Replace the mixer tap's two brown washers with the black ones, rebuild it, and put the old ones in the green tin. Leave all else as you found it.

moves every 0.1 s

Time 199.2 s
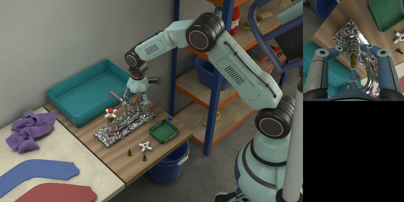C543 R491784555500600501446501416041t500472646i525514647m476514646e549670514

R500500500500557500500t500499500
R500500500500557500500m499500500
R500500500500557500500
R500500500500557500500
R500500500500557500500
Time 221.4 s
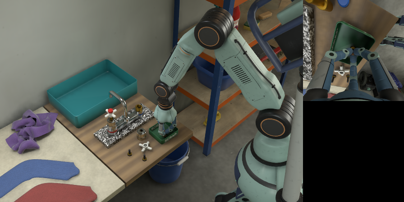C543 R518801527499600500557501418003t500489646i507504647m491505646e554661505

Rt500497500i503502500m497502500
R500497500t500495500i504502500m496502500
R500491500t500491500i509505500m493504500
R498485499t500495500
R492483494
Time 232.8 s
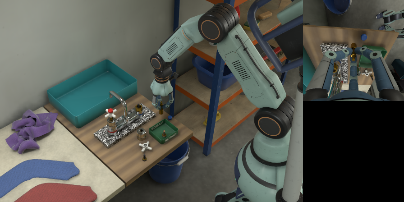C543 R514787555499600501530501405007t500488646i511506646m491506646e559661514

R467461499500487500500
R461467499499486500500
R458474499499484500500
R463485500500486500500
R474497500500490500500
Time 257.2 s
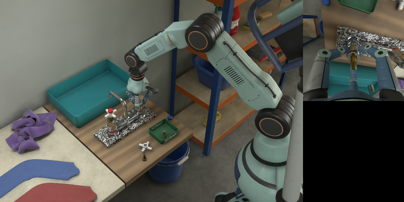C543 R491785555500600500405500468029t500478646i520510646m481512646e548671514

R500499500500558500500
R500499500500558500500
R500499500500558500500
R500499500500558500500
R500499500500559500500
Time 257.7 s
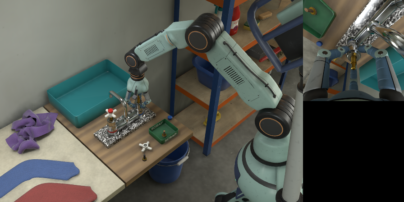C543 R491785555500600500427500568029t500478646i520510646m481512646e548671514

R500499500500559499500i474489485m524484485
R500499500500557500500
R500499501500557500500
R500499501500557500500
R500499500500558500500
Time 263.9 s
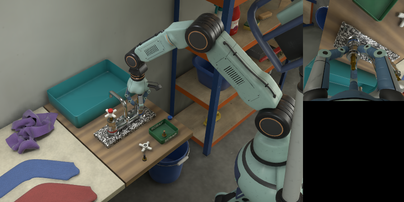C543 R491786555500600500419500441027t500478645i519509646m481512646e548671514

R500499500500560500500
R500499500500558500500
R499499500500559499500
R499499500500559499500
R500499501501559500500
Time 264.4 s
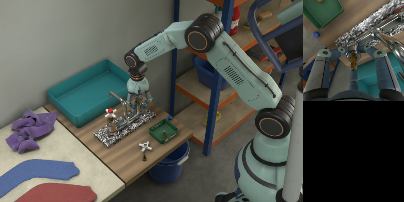C543 R491786554501600500407501536027t500479645i519509646m482512646e548671514

R500499501501559500500
R500499501500558500500i453478455m542472457
R500499501500558500500
R500499501500559499500
R501499501500558499500
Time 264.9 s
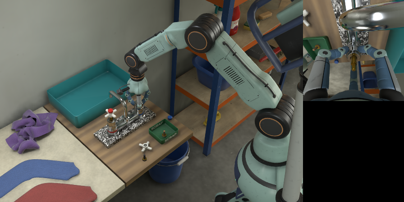C543 R491786554500600500489500599027t500479645i519510646m481512646e548671514

R501499501500559500500
R501499501500559500500
R501499500500555500500
R501499500500548500500
R501499500500539499500
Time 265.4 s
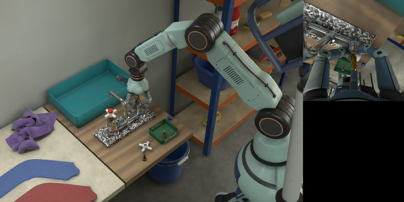C543 R490786555499600499581501559027t500479645i519509646m482513646e548671514

R501499500500532499500t500537474i452481455m541469456
R501498500500526500500
R501498501500521500500i449486455m538465456
R501498501500515500500
Rt501536475i449487455m537464456
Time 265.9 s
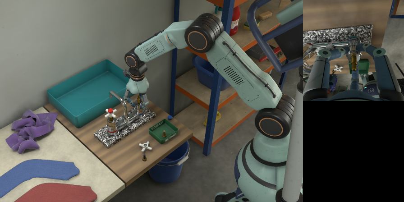C543 R491786555500600500599500511027t500480645i522504645m486516645e548671514

R501498500500503500500
Rt501536475i448489455m536463455
hold
Rt500520490i465488478m525475480
Rt500500501i500499500m501500500
R501497500t500498500i502501500m499501500
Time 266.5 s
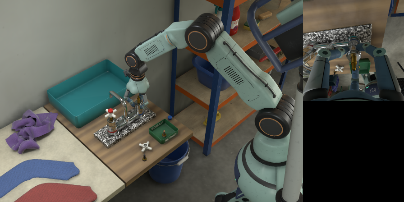C543 R491786555500600500600501510029t500478645i523504646m485517646e548671514

R501497500t500497500i503503500m497502500
R501493500t500490500i508509500m489504500
R500486500t500486500i511511500m485503500
R500477500t500490500i506510500m488500500
R500467500t500497500i501506500m494499500
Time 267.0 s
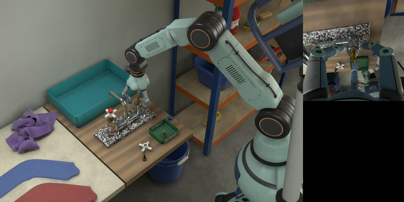C543 R491780555499600500600501509055t500464646i533515646m471520646e550668513

R501466494500499500500m498498501
R504475483500497500500t500501501
R507489470500496500500
R509503459500494500500i500501500
R511514452500493499500
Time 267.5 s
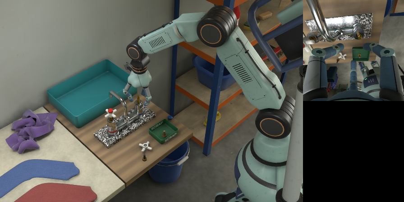C543 R493770543499600500599501515055t500464647i531517646m469518647e556659505

R511521452499493499500
R511526454499493500500
R510529457500494500500
R509532460500495500500
R508537465499495500500
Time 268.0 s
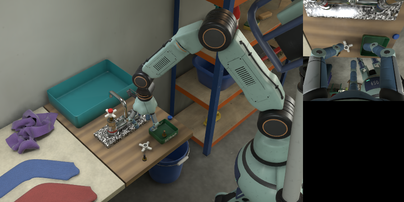C543 R499784518500600500596500527056t500465647i531518646m469518647e554658497

R506536474499496500500
R503529486
R502518494
R500507498
R500501500
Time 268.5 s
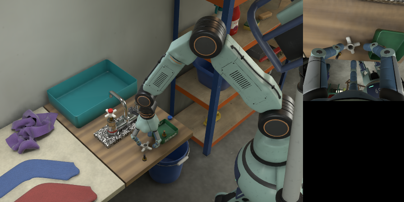C543 R500797511500600499595500530056t500465647i531518646m469518647e548663496

hold
hold
R500509500500499500500
R500518500
R500519500
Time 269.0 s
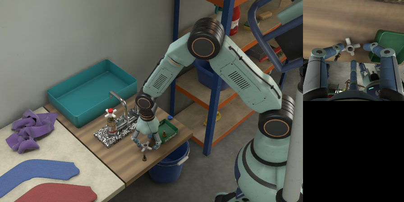C543 R500801511500600499595500531056t500465647i531518646m469518647e546665496

R500514501
R501507500
R500502500
hold
hold
Rt500506500i496498501m505497500
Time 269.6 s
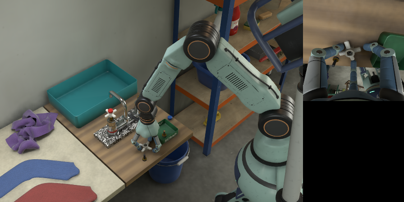C543 R500805511500600499595501531056t500465647i531518646m469518647e544667497

hold
Rt500506500i496498500m505497500
Rt500506500i495497500m505497500
Rt500506500i495497500m505497500
Rt500500499i495497500m501499500
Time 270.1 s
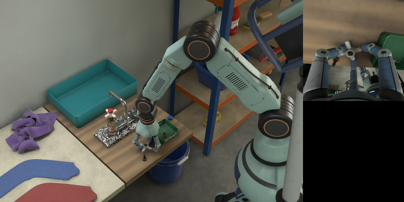C543 R500805511500600499595501531043t500472647i527515647m475515647e544667497

Rt500504498i496497498m505496498
Rt500508497i492495496m509494496
R500499500
R500492500
R500482502
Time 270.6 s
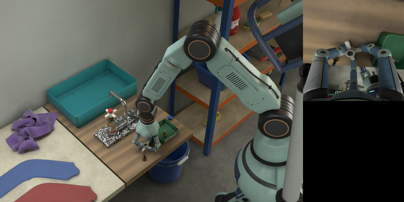C543 R500803511500600499595500531041t500472647i525515646m476515647e545666497

R499470509500502500500
R497461517500504500500
R495459526500506500500
R495462532500508499500
R493465538500509499500t500508497i492495497m509493496
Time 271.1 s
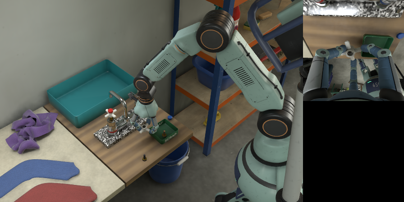C543 R499784522500600499598501522041t500473647i525515646m476515647e554658498

R492470540500509500500t500509497i491494497m510493496
R492472542500510500500t500510496i489494496m511492495
R493475543501510500500t500510497
R492479544501510500500
R492484542500510500500i490493496
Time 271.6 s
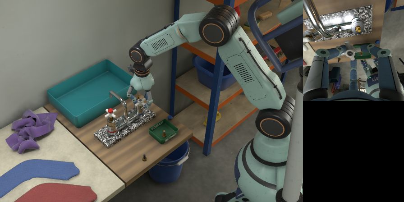C543 R495770542499600500600501506040t500473647i525515646m476514647e557658506

R494493533500508500500
R496500521501505500500
R498502510
hold
R500500500500500500500
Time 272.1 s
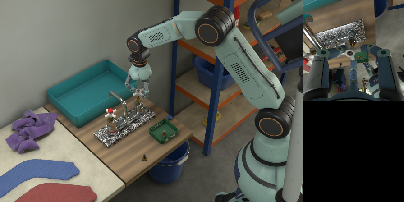C543 R493768555500600500600500496040t500473647i525514646m476514647e555662511

R500500499
R500501499
R500504499
R500507498
R500510499
R500511500
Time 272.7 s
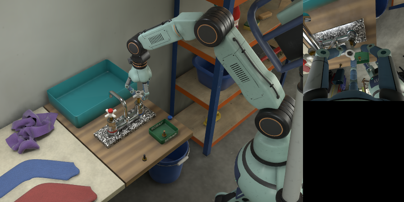C543 R493771554500600500600500496040t500473647i525514646m476514647e554663511

R500510500
R500507500
R500504500
hold
hold
Rt500505498i495496498m505496498
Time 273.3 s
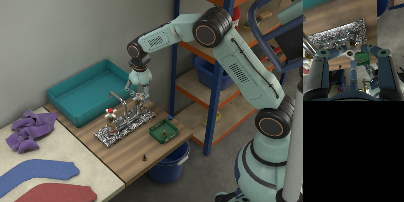C543 R493774554499600500600501496040t500473647i525514646m476514646e553664511

R499500500t500499500i499500500m500500501
R500499500t500498500i502501500m498501500
R500497500t500496500i504502500m497502500
R500491500t500496500i504502500m497502499
R501484500t500496500i502501500
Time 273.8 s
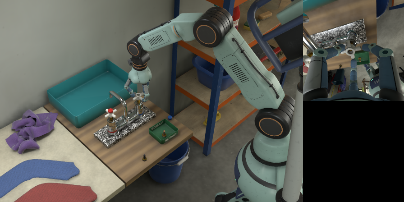C543 R493771554499600500600501496049t500468647i529517646m473516647e554663511

R506482499t500498500
R514483499m499500500
R530491499
R543502499
R548515500
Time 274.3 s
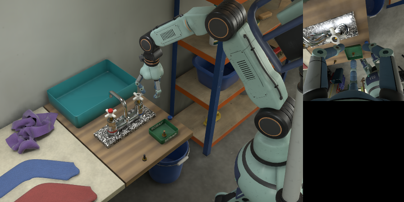C543 R508767554499600500600501496051t500466647i529517646m472517646e562655508

R545526500
R537536499
R530543499
R522547499
R514547500
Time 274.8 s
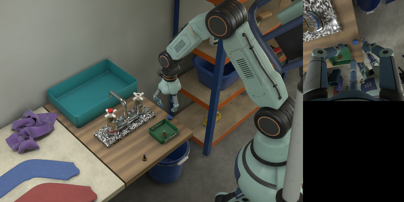C543 R524789553499600500600501496051t500466647i529517646m472517646e563657512

R507539500
R503527500
R500513500
hold
hold
R500500500
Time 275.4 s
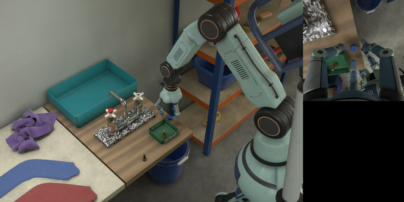C543 R526799553500600500600500496051t500466647i529517646m472517646e559663517

R500501500t500506500i496498500m504498500
R500507500
R500513500t500505500i496498500m504498500
R500514500i498499500m501499500
R500511500t500505498i494497498m506497498
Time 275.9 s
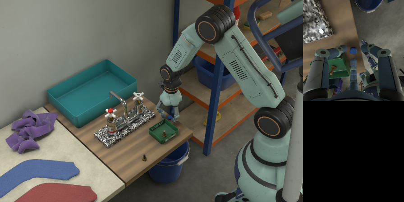C543 R526803553500600500600500496041t500472647i525515646m475514646e557666519

R500506500t500502499i498499499m502499499
Rt500499500i499500500m500500501
Rt500498501
Ri501500501
Rt500504500i497498501m504497500
Rt500505500
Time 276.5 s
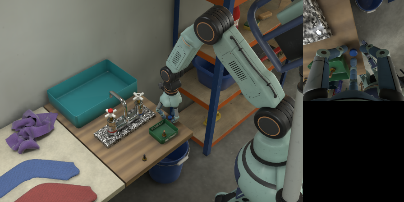C543 R526804553500600500600500496034t500475646i522513647m478513647e556667520

Rt500505500i496498500m505497500
Rt500505500i495497500m505497500
Rt500505500m505497500
Rt500505500i496497500m505497500
Rt500505500i495497500m505497500
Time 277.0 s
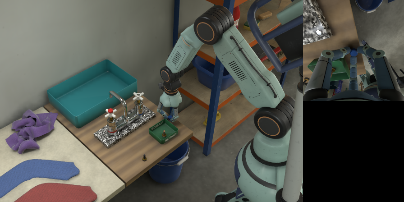C543 R526804553500600500600500496019t500483647i516509647m485509647e556667520

Rt500505500i495497500m505497500
Rt500507497i490494495m510494495
Rt500523486i471483478m529483477
Rt500535473i459476458m541476457
Rt500537469i457475451m543476451
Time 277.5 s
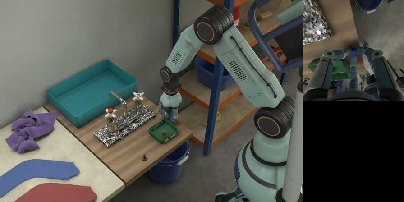C543 R526804553500600500600500496013t500486646i514509646m488507646e556667520

R500499500i457475452m542476452
R500492500t500535471
R499482500t500534472i458473452
R497469500t500534473
R494459500
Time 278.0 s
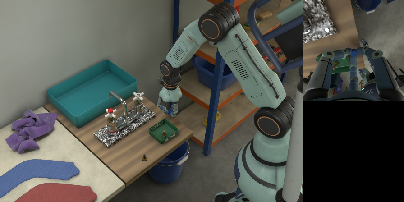C543 R525797553499600500600500496013t500487645i514509646m488507646e559662517

R489454500
R484454500
R476456501
R470461501
R463466502
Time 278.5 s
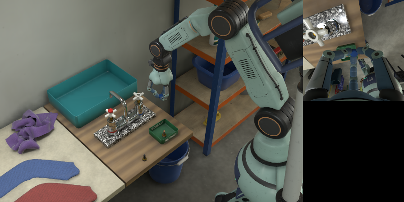C543 R513771554500600500600500496013t500487645i514509646m488507646e565654509

R459473502
R456482502
R456490501
R467500501
R479507501
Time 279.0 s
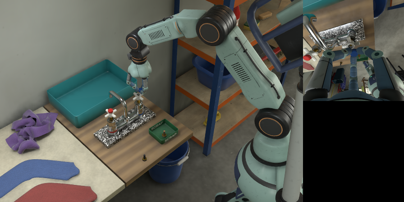C543 R492765555500600500600500496013t500487645i514509646m488507646e556661510

R490506500
hold
R500500500
hold
R500501500
R500504500
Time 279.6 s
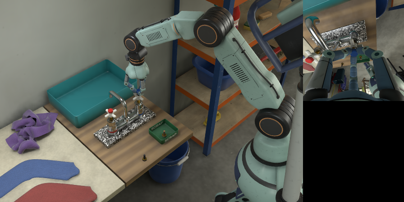C543 R491766555500600500600500496013t500487645i514509646m488507646e554663510

R500508500
R500510500
R500510500i458473451
R500509500
R500510500
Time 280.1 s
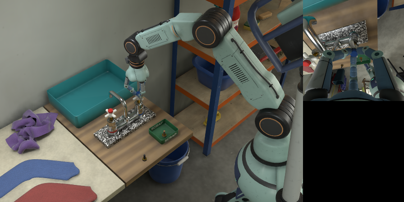C543 R491770554499600500600501496013t500487645i513509646m488507645e553664511

R500513500
R500515500t500535472i458475454m542476454
R500515500
hold
hold
R500508501
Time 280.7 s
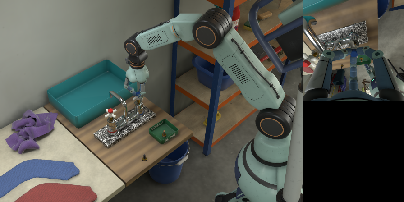C543 R490770554499600500600501496013t500487644i513509645m488507645e553664511

R500502501
R500500500
R500499500
R500498500
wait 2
Rt500520488i474484481m526485481
R500497500t500499500i499500500m501500500
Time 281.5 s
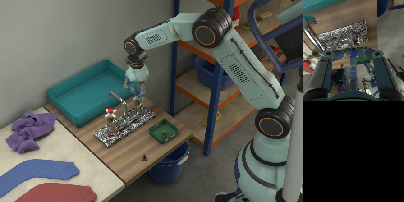C543 R491770554500600500600500496013t500486645i513509645m488507645e553664511

Rt500498500i501501500m499501500
R500496500t500497500i503502500m497502500
R500492500t500492500i506503499m493504499
R500487500500499500500t500491501i507503500m491505500
R497486497500494500500t500494501m494504500
